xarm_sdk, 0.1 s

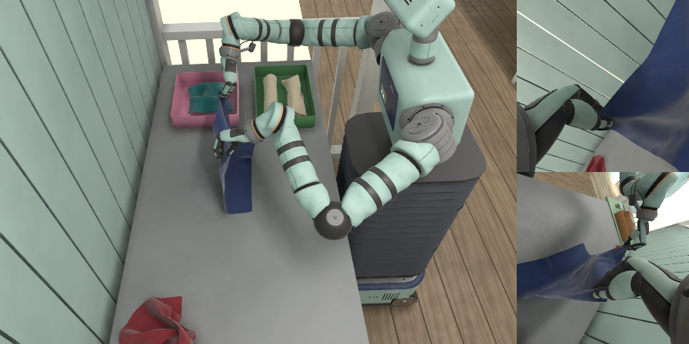R 582 -99 246, 36 0 -93, -13 99 -5, 0, tips 12 34 106, 17 42 105, 2 42 106. L 580 153 234, 35 12 -93, -94 10 -34, 0, tips 12 -33 106, 16 -41 105, 3 -40 106. Base. Camera 483 920 1067, 0 -65 -76, -100 2 -2
right.set_servo_cartesian([581.6, -99.4, 245.7, -176.9, 20.6, -171.4])
right.set_gripper_position(0)
right.move_thumb(11.7, 34.1, 105.7)
right.move_index(17.3, 42.0, 105.4)
right.move_middle(2.2, 42.2, 106.1)
left.set_servo_cartesian([580.3, 152.5, 233.6, -160.0, 8.8, -93.2])
left.set_gripper_position(0)
left.move_thumb(11.6, -33.2, 105.5)
left.move_index(15.6, -40.5, 104.8)
left.move_middle(3.2, -40.3, 105.7)
base.move(0.0, 0.0, 0.0)

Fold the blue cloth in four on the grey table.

right.set_servo_cartesian([598.6, -99.3, 229.0, -176.5, 22.5, -171.5])
right.move_thumb(14.1, 50.7, 100.0)
right.move_index(16.5, 31.8, 101.0)
right.move_middle(3.2, 36.9, 103.5)
left.set_servo_cartesian([597.5, 152.4, 216.9, -159.0, 7.8, -92.5])
left.move_thumb(14.3, -49.1, 99.9)
left.move_index(16.7, -31.1, 100.2)
left.move_middle(3.9, -35.4, 103.3)
base.move(0.1, -0.1, 0.0)
